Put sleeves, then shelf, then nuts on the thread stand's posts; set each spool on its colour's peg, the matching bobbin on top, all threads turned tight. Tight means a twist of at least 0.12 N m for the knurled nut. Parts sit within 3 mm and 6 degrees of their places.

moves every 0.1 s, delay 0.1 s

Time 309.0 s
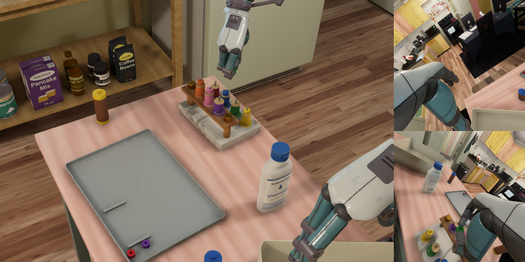C543 R529707528496600493466493406005t524539633i527573636m509555581e624623622 L551636348500600500588500547119t522514652i530370654m506370654e660629300

R502547502500496499500
R499535501500498499500
R500519500
R501507500
hold
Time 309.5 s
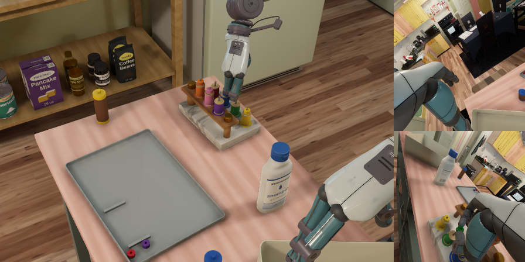C543 R531725529498600493471493405005t524539633i527573636m509555581e618626621 L550636348500600500588500547119t522514652i530370654m506370654e660629300

hold
hold
R499503500
R499505500
R499506500
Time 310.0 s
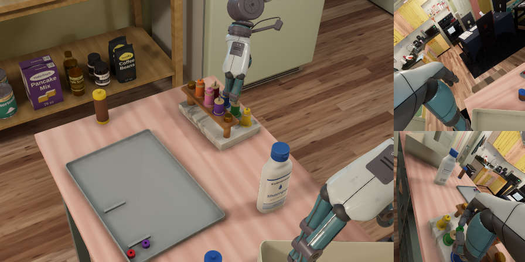C543 R531726529498600493470493405005t524539633i527573636m509555581e618626621 L550636348500600500588500547119t522514652i530370654m506370654e660629300

R499506499
R500509499
R500512500e498506500
R500511501e497506499
R500508500
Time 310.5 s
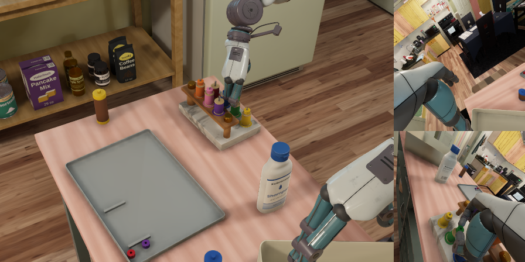C543 R531730529498600493471493405005t524539633i527573636m509555581e616627621 L551636348500600500588500547119t522514652i530370654m506370654e660629300

R500505500
hold
hold
hold
hold
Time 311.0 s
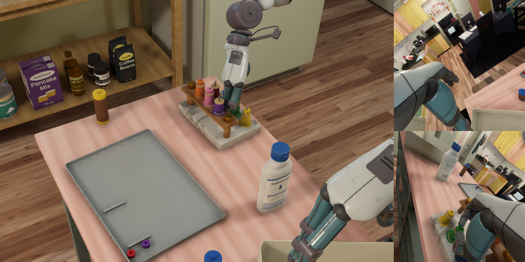C543 R531732529498600493470493405005t524539633i527573636m509555581e615628620 L551636348500600500588500547119t522514652i530370654m506370654e660629300

hold
R500500500t501502500i500497499
R500499500t500501500i500499500
Rt500499500i500501500
hold
Rt500499499i500501499
